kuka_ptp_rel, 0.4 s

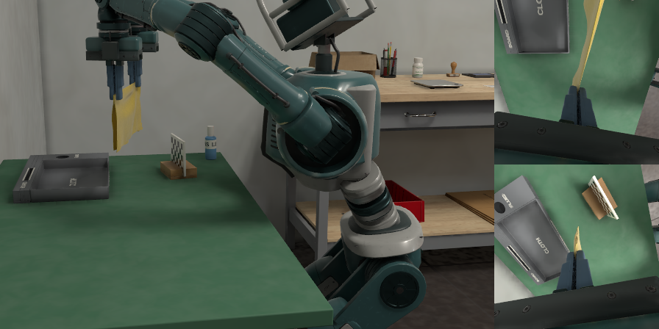R joints 129 22 -102 73 -56 104 143, 474 -114 1087, 0 1 -100, -100 3 0, 2. L joints 133 17 -109 69 -50 100 -43, 482 88 1084, 0 0 -100, -100 3 0, 2. Torso joints 251. Base. Camera 183 1577 1285, 1 -97 -23, -100 -1 1

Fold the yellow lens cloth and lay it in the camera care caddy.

R: GRIP(4.1)
L: GRIP(0.0)
